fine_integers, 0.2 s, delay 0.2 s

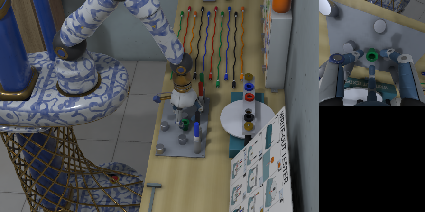R 434 -70 49, 0 0 -100, 28 96 0, 45, tips 0 -31 146, 27 15 147, -26 15 146. Base. Camera 544 -1331 1302, -11 72 -68, 99 8 -7
43379,-6981,4859,4513,31060,23,4547,0,-3080,14625,2676,1524,14671,-2641,1547,14625,0,0,0

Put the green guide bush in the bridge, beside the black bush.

43377,-7013,3837,4520,31063,23,4509,0,-3089,14623,2654,1502,14665,-2656,1543,14620,4,4,0
